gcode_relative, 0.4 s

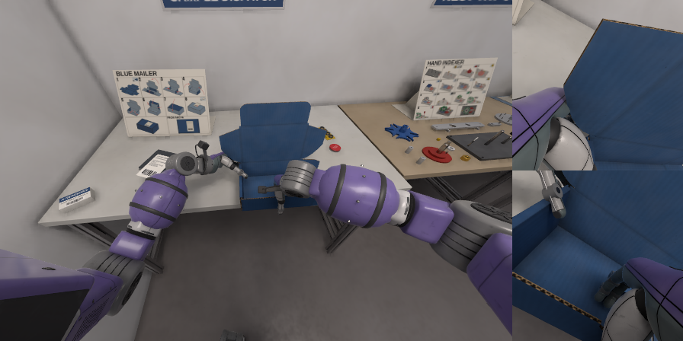R 464 7 882, -13 -2 -99, 97 21 -13, 68, tips 15 4 124, 21 87 125, 4 87 125, -12 90 122. L 550 149 931, 14 -88 -45, -91 -30 30, 93, tips 6 2 125, 21 -106 124, 4 -107 125, -13 -106 122. Base. Head 12 47. Camera 130 16 1382, 67 14 -73, 21 -98 0

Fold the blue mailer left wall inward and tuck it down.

T1 G91 G1 X0.0 Y-0.3 Z-3.0 A0.0 B0.0 C0.0 S72.8
T1 M100 (index) -0.5 2.4 0.2
T1 M100 (middle) 0.0 2.3 0.3
T2 G91 G1 X-9.1 Y25.1 Z22.3 A4.1 B-1.7 C-4.3 S93.7
T2 M100 (thumb) 5.0 7.4 0.0
